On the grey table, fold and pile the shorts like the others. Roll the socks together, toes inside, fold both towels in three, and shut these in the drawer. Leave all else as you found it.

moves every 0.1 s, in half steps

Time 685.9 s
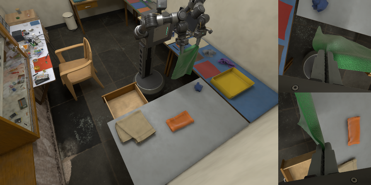C556 R595700490518594471548466419003e523641512 L636697516509598485415500448003e635630593

hold
hold
hold
hold
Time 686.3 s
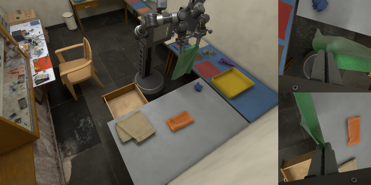C556 R595700490518594471548466419003e523641512 L636697516509598485415500448003e635630593

hold
hold
hold
hold
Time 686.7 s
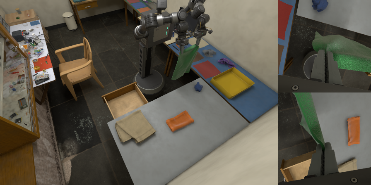C556 R595700490518594471548466419003e523641512 L636697516509598485415500448003e635630593

hold
hold
hold
hold
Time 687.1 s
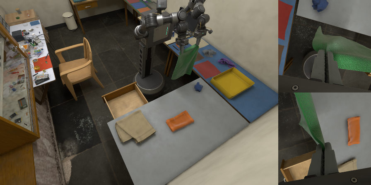C556 R595700490518594471548466419003e523641512 L636697516509598485415500448003e635630593

hold
hold
hold
hold
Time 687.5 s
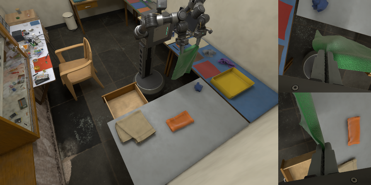C556 R595700490518594471548466419003e523641512 L636697516509598485415500448003e635630593

hold
hold
hold
hold
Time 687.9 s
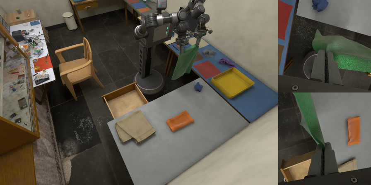C556 R595700490518594471548466419003e523641512 L636697516509598485415500448003e635630593

hold
hold
hold
hold
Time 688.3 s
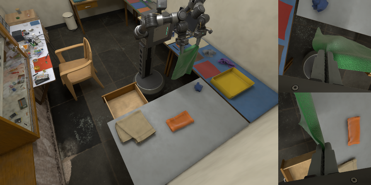C556 R595700490518594471548466419003e523641512 L636697516509598485415500448003e635630593

hold
hold
hold
hold
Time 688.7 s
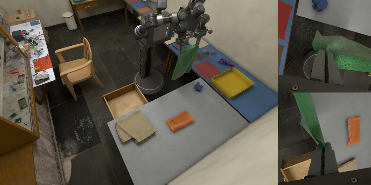C556 R595700490518594471548466419003e523641512 L636697516509598485415500448003e635630593

hold
B502500500
B509500500
B521500500
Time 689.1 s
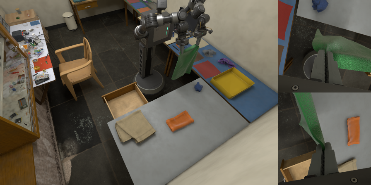C556 R596700490518594471548466419003e523641510 L636697515509598484415500448003e636630592

B533500499
B543500499
B552500498
B558500498
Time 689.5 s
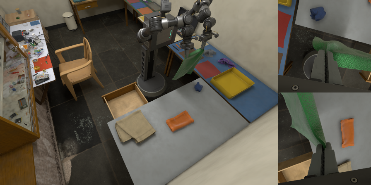C556 R605700473518594471548466419003e532641495 L646697499509598485414500448003e645630576

B562500498
B564500498
B562500497
B558500498
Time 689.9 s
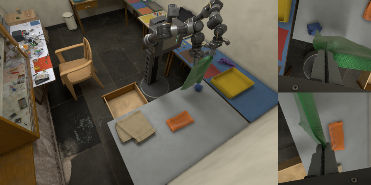C556 R618700449517594471547466419003e546641472 L659697475509598485414500449003e659630552

B553500498
B545500498
B534500499
B522500499
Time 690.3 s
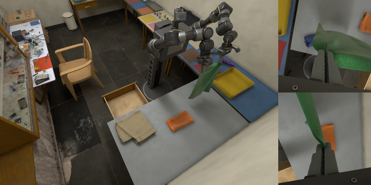C556 R628701431517594471547466418003e555641455 L669698456508599485414500449003e669630534

B511500500
B507500500
B513500500
B526500499
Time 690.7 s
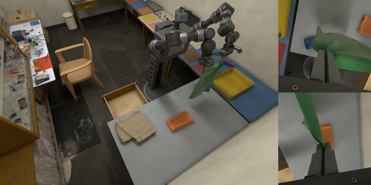C556 R629700429517594470547465419003e558641450 L671696454509598484414500449003e671630530

B538500499
B548500499
B555500498
B560500498
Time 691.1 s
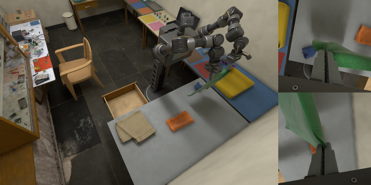C556 R640701410517594471547466418003e567641433 L681697435508598485414500450003e681630512

B563500498
B563500498
B563500497
B558500497
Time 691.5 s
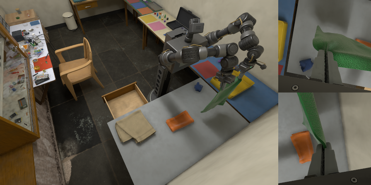C556 R653700386517594470546466418003e581641409 L694697411509598484413500450003e695630488

B550500498
B543500499
B533500499
B521500499
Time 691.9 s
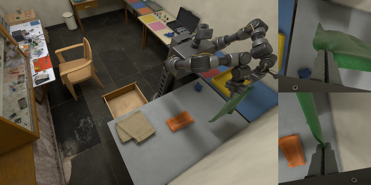C556 R662701369517594471546466418003e590641393 L703697393508598485413500450003e704630471

B508500500
hold
hold
hold
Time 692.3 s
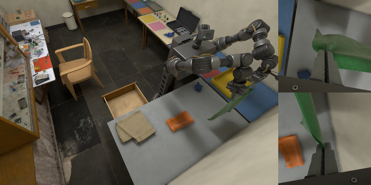C556 R662700368517594470546466418003e591641391 L704697392508598484413500451003e705630469

hold
hold
hold
hold
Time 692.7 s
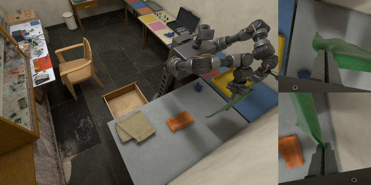C556 R663701367517594470546466418003e591641391 L704697392508598485413500450003e705630469

hold
hold
R500500500 L500500500
hold
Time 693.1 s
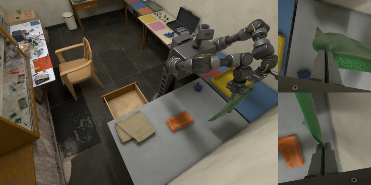C556 R663700368517594470546466418003e591641391 L704697392508598484413500450003e705630469

hold
hold
hold
hold
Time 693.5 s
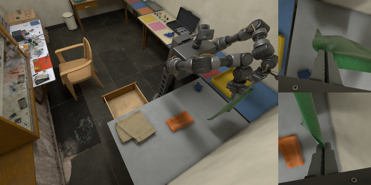C556 R663700368517594470546466418003e591641391 L704697392508598485413500450003e705630469

hold
hold
hold
hold
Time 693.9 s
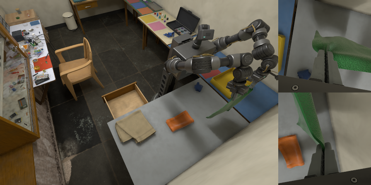C556 R663700367517594470546466418003e591641391 L704697392508598485413500450003e705630469

hold
hold
hold
hold
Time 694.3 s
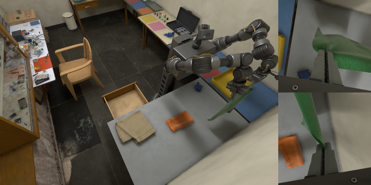C556 R663700368517594470546466418003e591641391 L704697392508598485413500450003e705630469

hold
hold
hold
hold
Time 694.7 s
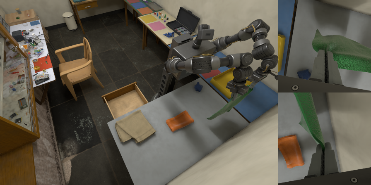C556 R663700368517594470546466418003e591641391 L704697392508598485413500450003e705630469

hold
hold
hold
hold
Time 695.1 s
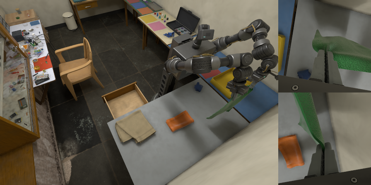C556 R663700368517594470546466418003e591641391 L704697392508598485413500450003e705630469

hold
hold
hold
hold
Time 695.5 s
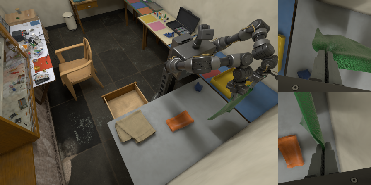C556 R663700368517594470546466418003e591641391 L704697392508598485413500450003e705630469

hold
hold
hold
hold
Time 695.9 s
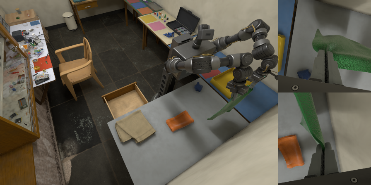C556 R663700368517594470546466418003e591641391 L704697392508598485413500450003e705630469

hold
hold
hold
hold
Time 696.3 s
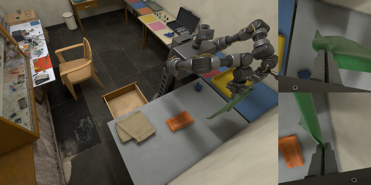C556 R663700368517594470546466418003e591641391 L704697392508598485413500450003e705630469

hold
hold
hold
hold
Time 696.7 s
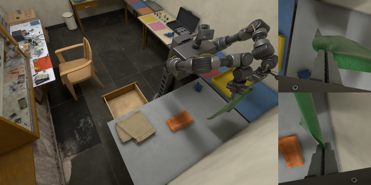C556 R663700368517594470546466418003e591641391 L704697392508598485413500450003e705630469

hold
hold
hold
hold
hold
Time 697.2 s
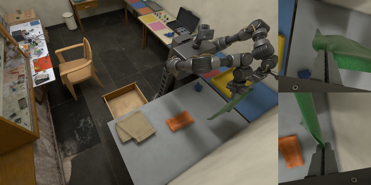C556 R663700368517594470546466418003e591641391 L704697392508598485413500450003e705630469

hold
R505500486e503496506 L505500489
R512502470499500499500e507492513 L512502476
R521506454494500497500e512490517 L517506461
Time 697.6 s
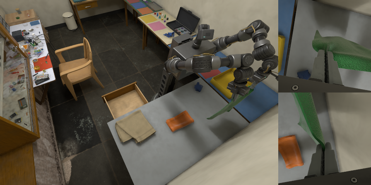C556 R664701365517594470546466418003e592640392 L705697390508598485413500450003e704631467

R524510445493500496500e517490516 L518512454e489530456
R524516445493500496500e519496509 L517516456e493532455
R521520451493500496500e517506499 L514522464
R517524461493500496500 L511526474
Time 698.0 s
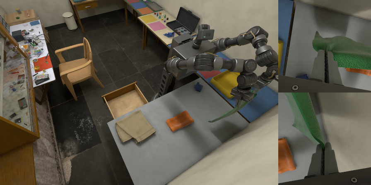C556 R668703356519593467545462419003e595640394 L708700382508599485413500451003e702637459

R513526468493500496500 L508528483
R511534477494500497500 L504532490
R507540484496500499500 L503538497
R503544494 L500544503497502497500
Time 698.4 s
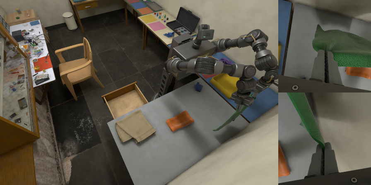C556 R671709350521591464544459421003e597644391 L709706379509598485413500450003e704641456

R497542503500500500500 L496544510496502496500
R492540514501500501500 L492540520493500496500
R487538523503500503500 L487536526493500496500
R483536530503500503500 L484534532493500496500
